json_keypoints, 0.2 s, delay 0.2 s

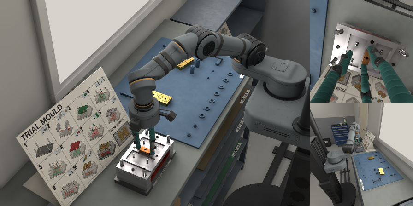R 412 411 105, -2 -6 -100, -85 52 -2, 47. Base. Camera -127 1411 1331, 34 -66 -67, -89 -45 -1
{"arm": {"points": [413.7, 418.1, 225.2, 440.2, 393.7, 106.0, 383.0, 428.4, 104.9]}, "base": [0.0, 0.0, 0.000]}

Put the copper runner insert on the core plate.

{"arm": {"points": [411.8, 408.0, 221.7, 435.8, 394.4, 101.4, 386.5, 424.3, 102.0]}}
